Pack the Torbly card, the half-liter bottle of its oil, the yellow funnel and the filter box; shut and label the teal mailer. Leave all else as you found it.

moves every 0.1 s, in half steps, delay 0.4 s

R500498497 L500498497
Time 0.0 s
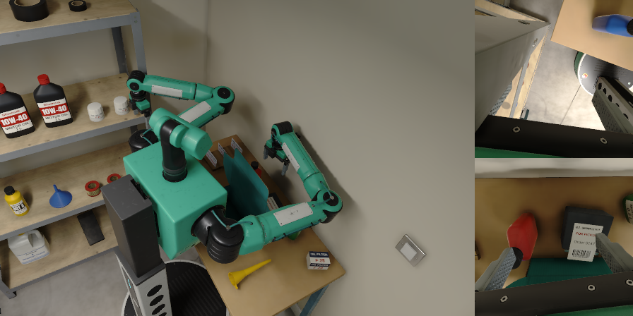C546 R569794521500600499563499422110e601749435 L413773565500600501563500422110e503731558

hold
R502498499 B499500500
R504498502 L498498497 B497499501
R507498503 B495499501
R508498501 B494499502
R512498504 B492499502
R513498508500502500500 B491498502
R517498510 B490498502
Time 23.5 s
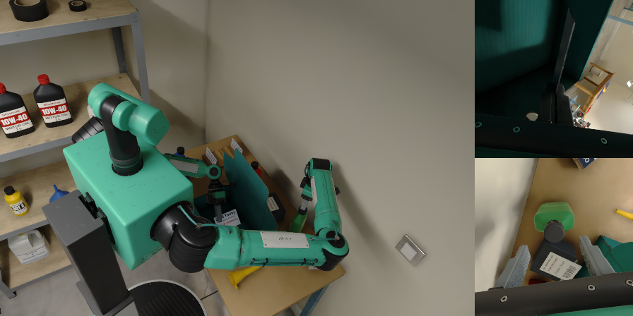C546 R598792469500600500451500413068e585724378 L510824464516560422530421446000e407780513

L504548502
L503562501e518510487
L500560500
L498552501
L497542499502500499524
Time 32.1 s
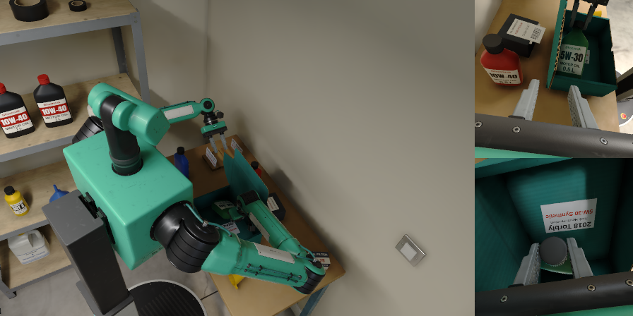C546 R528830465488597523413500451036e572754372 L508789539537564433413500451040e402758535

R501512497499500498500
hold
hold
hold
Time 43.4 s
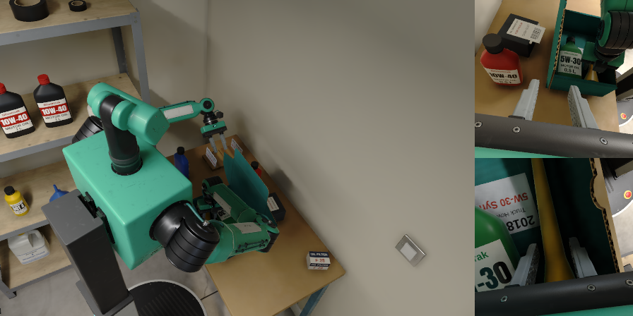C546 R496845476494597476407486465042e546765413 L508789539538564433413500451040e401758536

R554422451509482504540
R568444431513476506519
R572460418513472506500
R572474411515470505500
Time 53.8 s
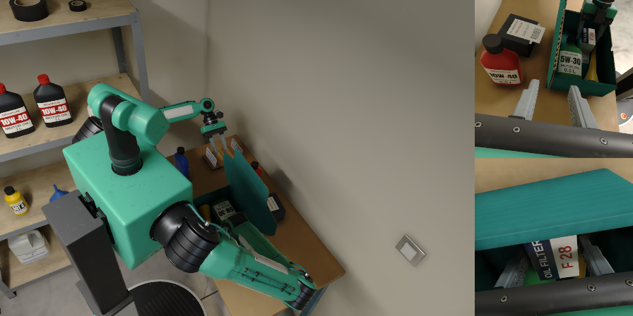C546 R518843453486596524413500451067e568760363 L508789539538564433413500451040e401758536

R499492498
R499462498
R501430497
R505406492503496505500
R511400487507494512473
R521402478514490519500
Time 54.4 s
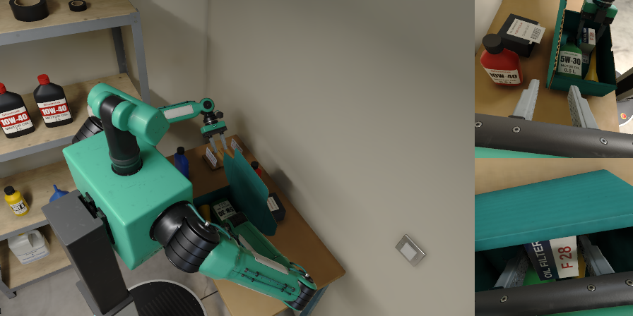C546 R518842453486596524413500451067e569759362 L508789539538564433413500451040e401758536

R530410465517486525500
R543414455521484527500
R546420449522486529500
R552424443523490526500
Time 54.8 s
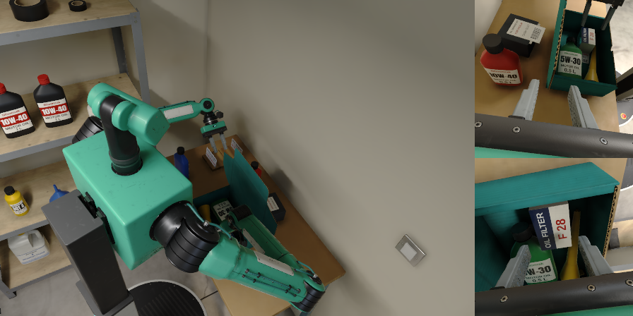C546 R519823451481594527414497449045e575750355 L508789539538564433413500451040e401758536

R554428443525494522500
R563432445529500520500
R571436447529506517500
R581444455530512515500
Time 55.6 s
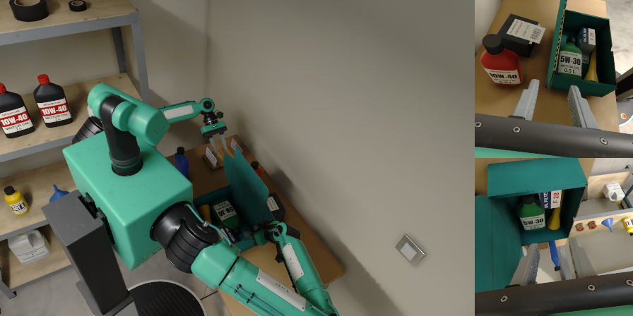C546 R542791431451569553422492438040e572722312 L508789539538564433413500451040e401758536

R565508519518512506500
R536506513510506501500
hold
hold
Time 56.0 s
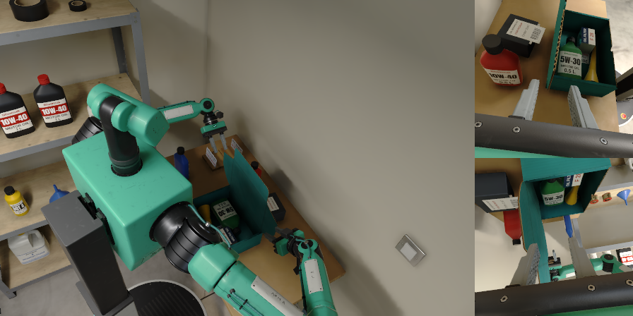C546 R562786429454552572415498447040e569720307 L508789538538564433413500451040e401758536

R497498499500502500500
hold
hold
R497498499
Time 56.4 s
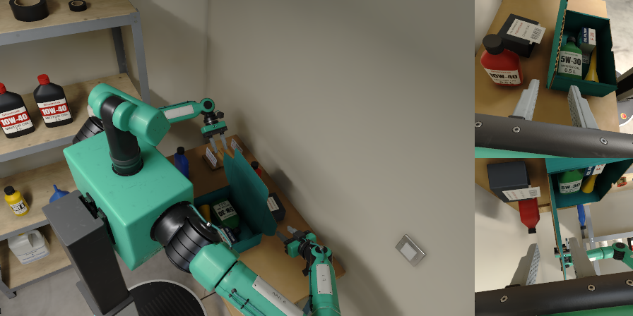C546 R569787431456547577413500451040e569722308 L508789539537564433413500451040e401758536

hold
R487506510 L504510488
R472522531 L515532467
R464534548 L523548453
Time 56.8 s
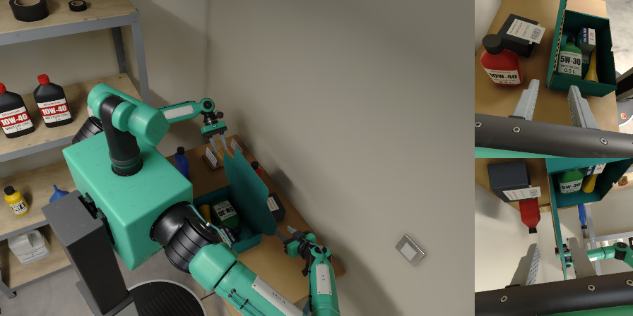C546 R569787431457547577413500451040e569722308 L508789539537564433413500451040e401758536

R467532550 L526546454
R476522538 L519532465
R485508518 L507514481
hold
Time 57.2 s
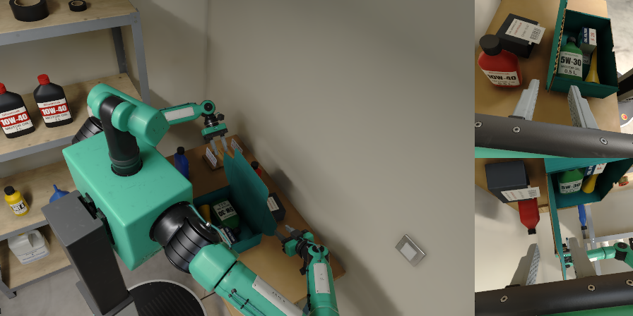C546 R565790435457546577413500451040e570727312 L510793534537564433413500451040e403761534

hold
R499500498500500500460 L497498499500500500460
hold
hold
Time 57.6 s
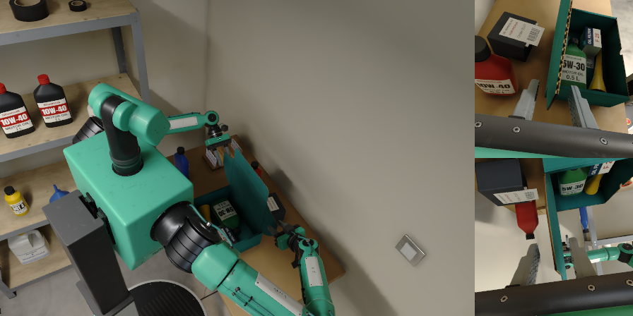C546 R561794442457546577413500451040e571730316 L514799529537564433413500451040e405764532

hold
hold
hold
R497496499
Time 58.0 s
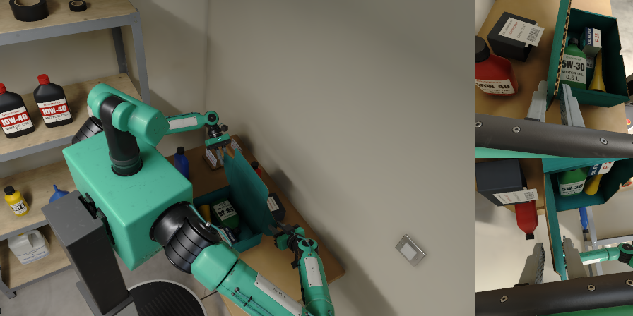C546 R562795442457546577413500451005e571730316 L514799529537564433413500451003e405763532

hold
hold
hold
hold
R496496500
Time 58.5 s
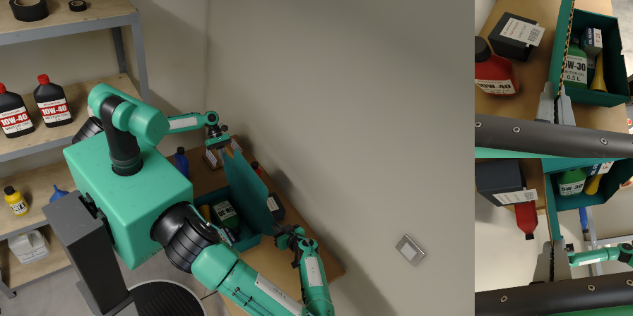C546 R561795442457546577413500451002e571730316 L514799529538564433413500451002e405764532

hold
hold
L496498498
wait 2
R491496496502512499500 L491500494500488500500
R484498493501526497500 L485498491500476500500
R478496490501534497500 L480498486502468499500
R476498491501536497500 L479498485502464499500
R477500493502538499500 L481500484500462500500
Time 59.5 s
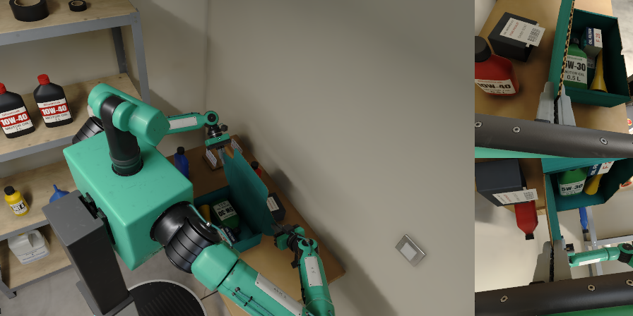C546 R561795442457547578412500452002e571730315 L514799529539564434413500450002e403764531

R479500496502538499500 L482500483500462500500
R479498496502538499500e523468523 L484498482500462500500
R480498498502538499500e516490523 L486500481500462500500
R478500499502540499500 L488502480500462500500
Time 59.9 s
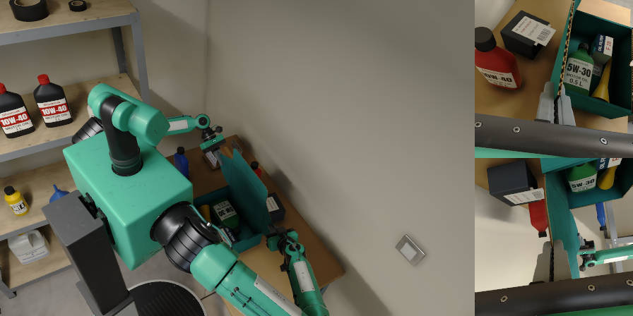C546 R557794440478546586403502475002e569726310 L510799526555564446428502431002e388766528

R477500500502538499500 L486500478502462499500
R476500498502538496500 L486500478501462497500
R475502501504538495500 L486502478502464496500
R475502501506538494500 L488504477501464495500
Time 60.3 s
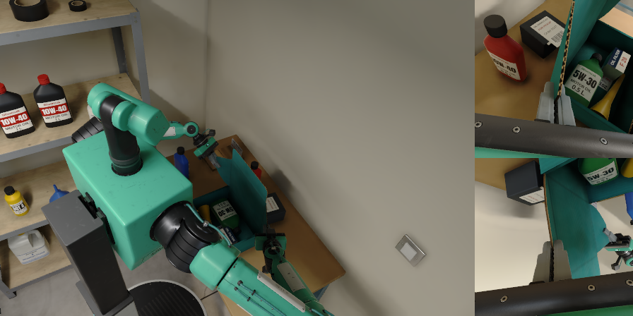C546 R553795440504545589400502503002e573723314 L508799523569563463451503413002e376767524

R476502503506538494500 L489504474501464495500
R477502505505538497500 L492502475500464493500
R477502505505538497500 L492504475499464494500
R477504505507540496500 L493504474500464493500
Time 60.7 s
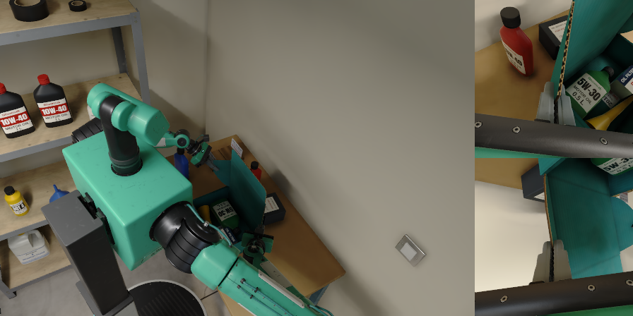C546 R548795440529543586405504531003e573734321 L505800519578561484477505403002e368770516

R477504505507540496500e472584566 L493504474499464491500
R473504505507540496500 L489506471499464491500
R469504503509538495500 L487506471498464489500
R467506499510536494500 L484508470499464487500
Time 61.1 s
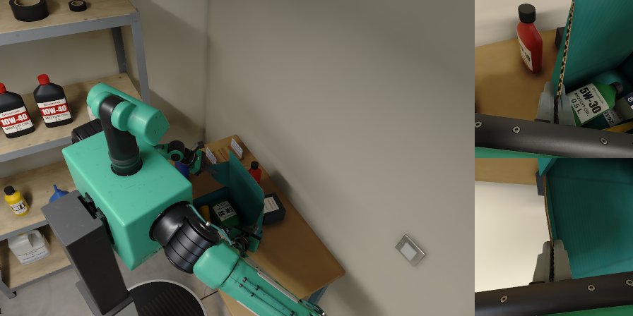C546 R543796441552538576417504555003e569750331 L504801514582557507505505400002e366782496

R464506499512536493500e431580544 L481508469501466486500
R461508498514536492500e411584526 L478510469501466483500
R459512494516534488500e394584511 L474514469502468480500
R457520487519524481500e398568490 L468520470506476475500
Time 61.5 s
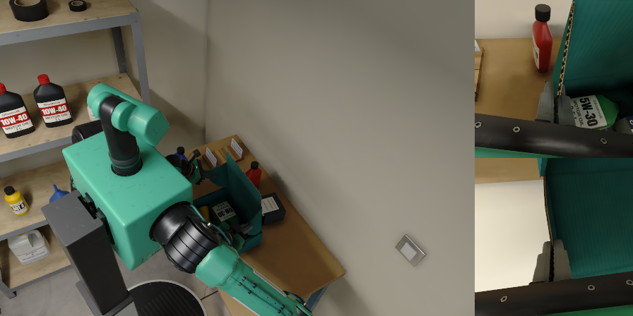C546 R537797442573532561435502576003e559768345 L502802509581551529532503405002e368792466

R456526478518512475500e408550472 L462524472510486470500
R458530474516502469500e421534459 L458530477515496470500
R462532472513496468500e433522456 L456532482517504471500
R468530475510494470500e447514460 L460530489516508476500
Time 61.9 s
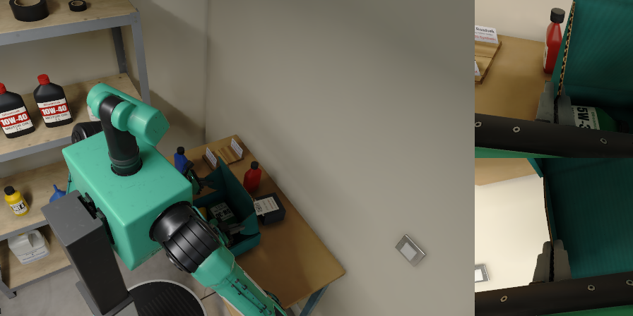C546 R529800442587520545455498589003e540784347 L498804502578540548552499415002e369791434

R477522481506494475500e461508470 L470524493513506483500
R489512490e478504483 L482514497505502490500
L490508499501502497500
hold
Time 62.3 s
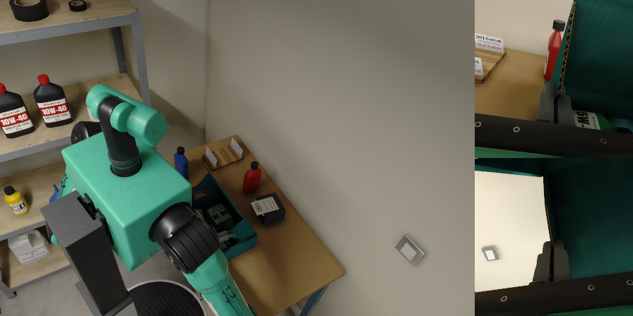C546 R521806437588496547453497588003e526789339 L491810498585516551551499414003e362785424

hold
L494504501497500499516
hold
R502498499
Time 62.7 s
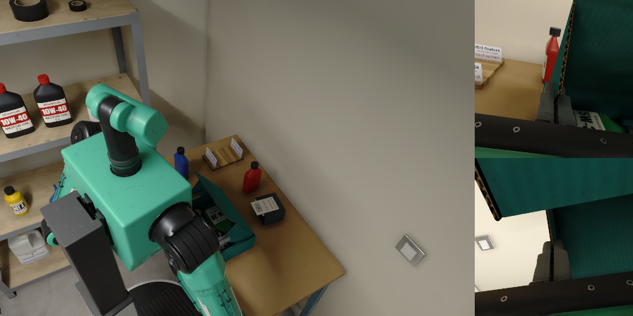C546 R518809435586488549450499587002e523789337 L488812497587508549550501413002e362785423

hold
L497498495
L469494479
L439490465501502502500
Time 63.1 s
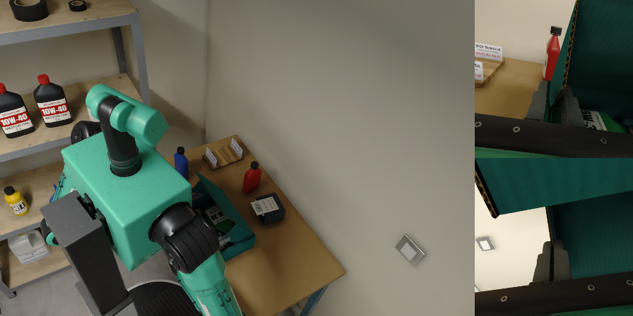C546 R518808435587489549451498587002e523789336 L487813497586509550550500413018e362785423

L418482466504504510500
L418472480507508519540
L432462504511512529540
L452456525513516532540
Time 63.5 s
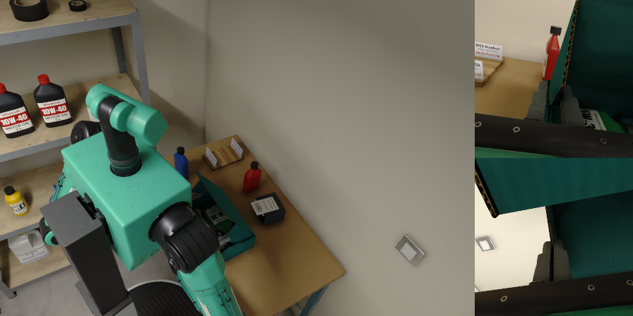C546 R518809435586489549451499587002e523789336 L483812495587509549550500413018e356781420

L476452541513518532533
L495452550512518530500
L514452554513520532500
L528458553512520530500
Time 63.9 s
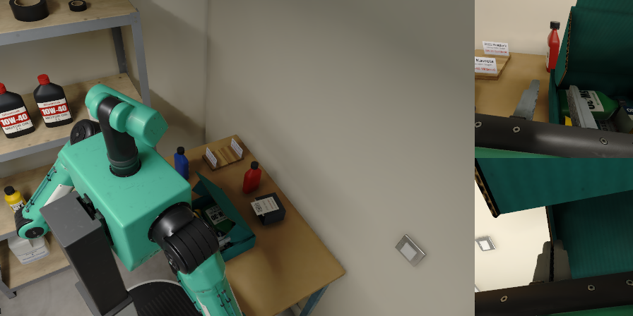C546 R519809435586489549451499587002e523789336 L468806493587520544543512410061e336770431

L538460552514522531500
L544462546513522529500
L549462538513522529500
L554460530513522529500
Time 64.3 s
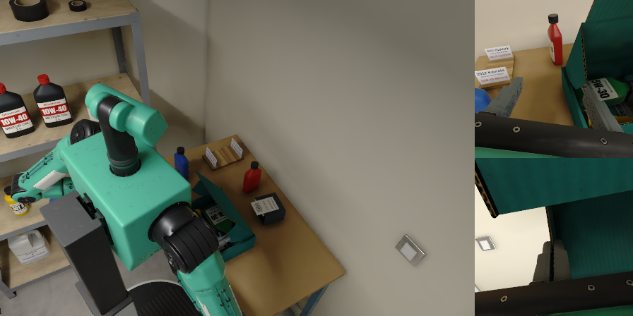C546 R518809435587488549451499587002e523789336 L467797503586537535525528407083e329765471

L557460521514522531500
L561458512514522531500
L563456496513522529500
L562454483513522529500
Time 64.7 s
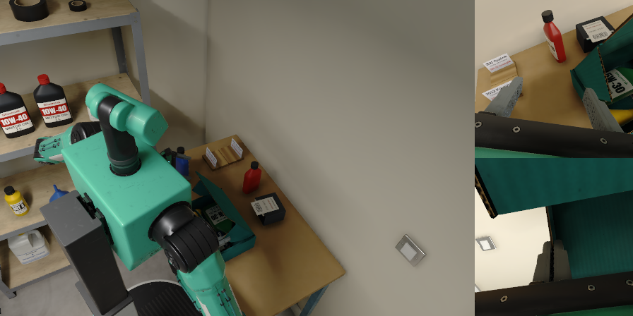C546 R518808435587488548451499587002e523789336 L477789513581552526504541409083e341758507

L558456469513524529500
L557460458513524529500
L549466446513522529500
L545470440515522528500
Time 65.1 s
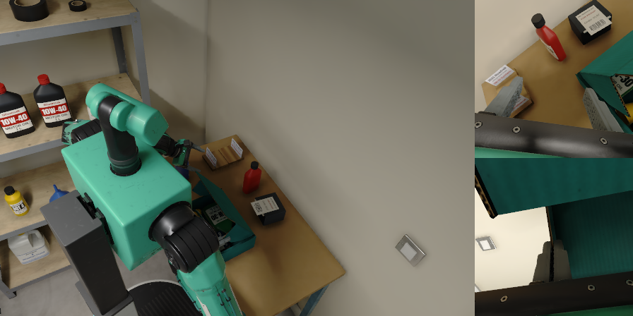C546 R518808435587488548451499587002e523789336 L490780514572566520480548414083e363760524

L540476431514522531500
L533482428513522529500
L531486425512522530500
L528492422510524531500e631484495
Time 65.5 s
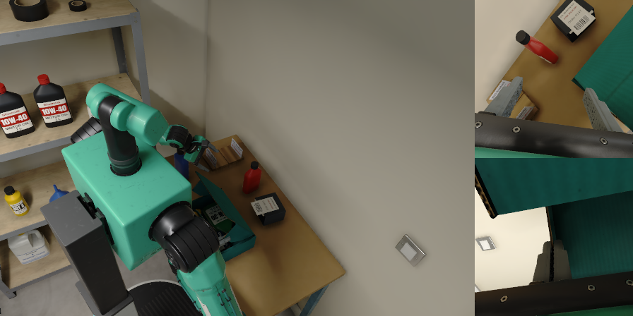C546 R518809435587488548451499587002e523789336 L501773505559579517456549425083e392764530

L525494419509524530500e624460504
L519496420507524526500e612442511
L515498428505518523500e595440510
L512500439502514518500e579444506
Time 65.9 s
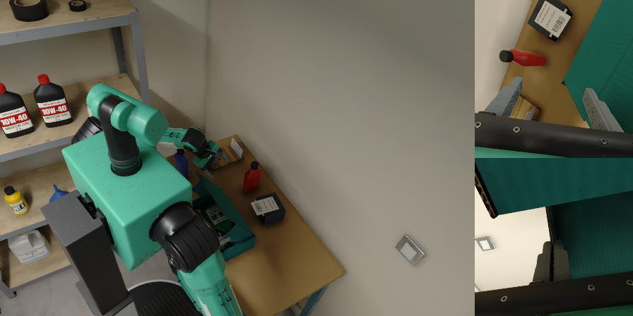C546 R518809435587488549451499587002e523789336 L508769490543589517434544439083e421764530

L506500464e544464503
hold
L496498498498500501500
L497498499
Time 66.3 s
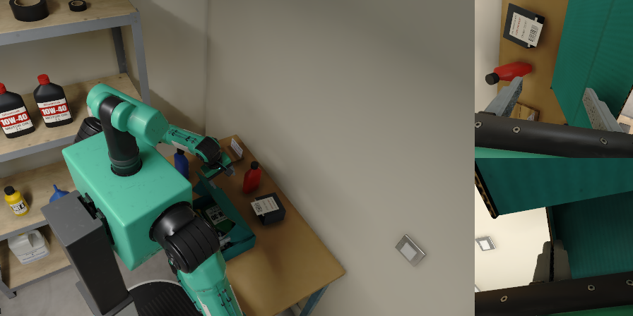C546 R519809435587488549451499587002e523789336 L512769474529594516419533452083e442752531

hold
hold
hold
L483502492500496500500e497490507
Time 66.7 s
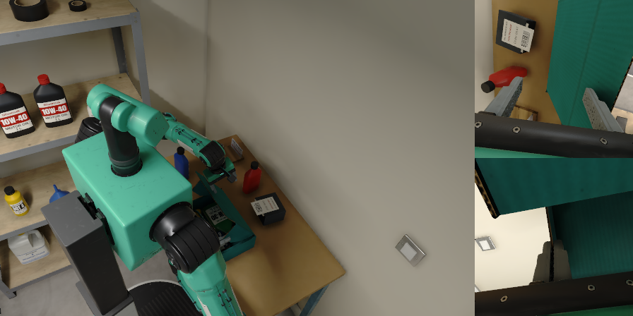C546 R519809435587488549451499587002e523790336 L513769472527595515417531453083e444750531

L466508483498492504500e497478514
L458522477492494514500e498470520
L458540474484498524500e498470520
L462554476481500530500e496470521
L470562481481500530500e496474516
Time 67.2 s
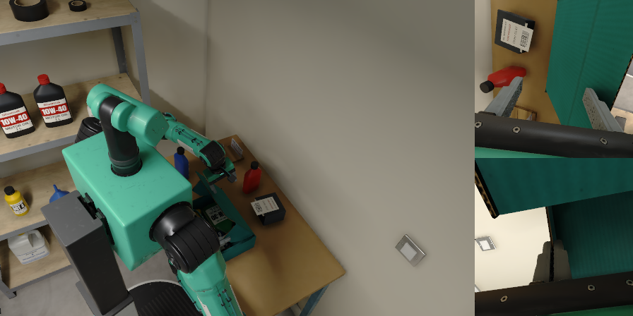C546 R519808435587488549451499587002e523789336 L511770471526595516418530452083e443748533

L478568487483502529500e494494506
L487568494483502529500
L496568498483500529500
L505562504486500523487
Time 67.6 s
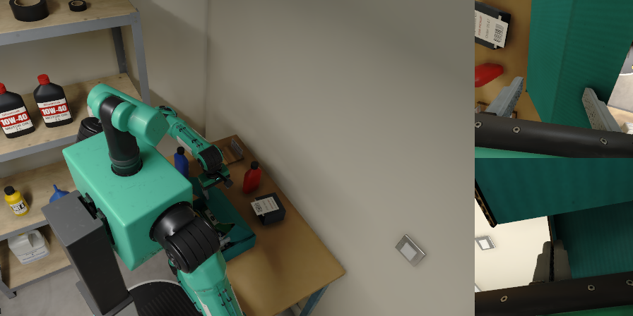C546 R518809435586487549450499587003e523790336 L504779467510599506416512448081e443742536

L509548506498502504500
L510530508510502482485
L504524507514500477500
R500494500500502496516 L502518503514500480500
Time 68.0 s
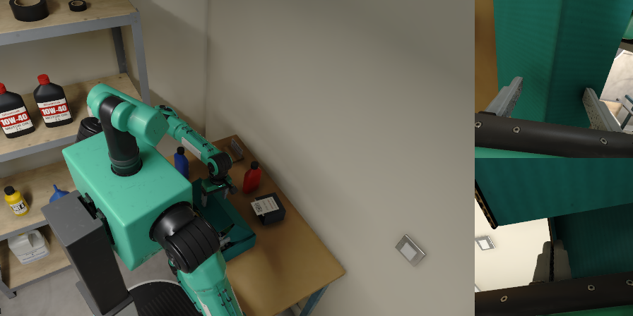C546 R518809435586487549450498587003e523789336 L503792466489599494416488448083e442746534

L501514502509500488500
hold
R500498500
R498498501500502500500
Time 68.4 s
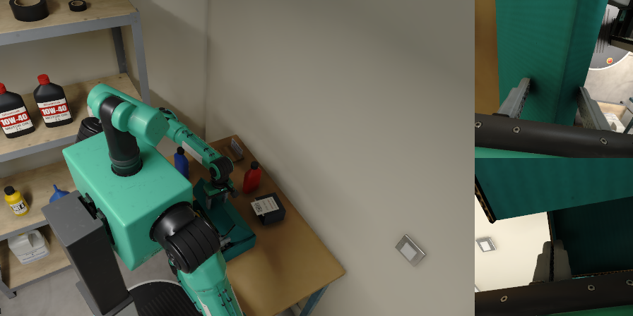C546 R519809435586489549451498587003e523789336 L505796467499600499415499448064e441747535

hold
L500502500
hold
hold
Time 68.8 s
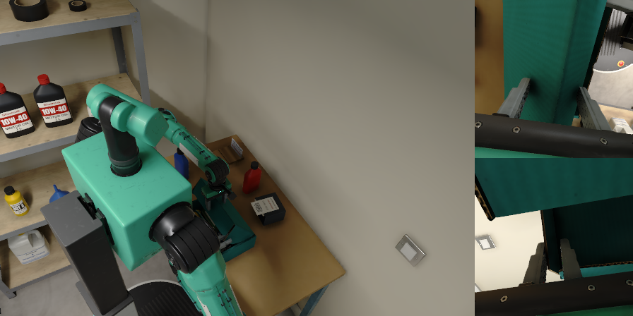C546 R519809435587487548451499587019e523790337 L505797467503600502415503448064e440747535

hold
hold
R499500498
hold
R500502500
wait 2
R467502480e468504482
R438502463499500498500e441508465 L499504498
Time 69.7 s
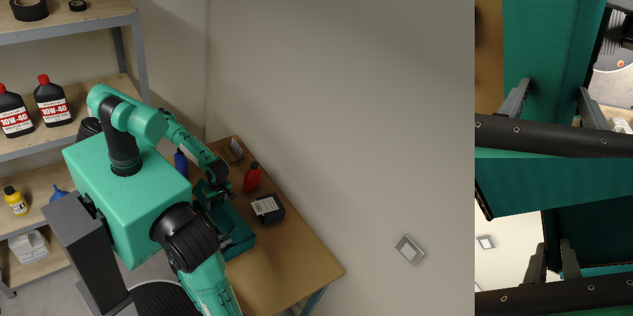C546 R519809435587487548452499588019e523790337 L505797467503600502415503448064e440747535

R433474471491498494500 L491512494506498491500
R455440495486494485515 L484524489512496481500
R481424514480488482500 L482534485515496475500
R496426521476480480500 L480542486520498471500
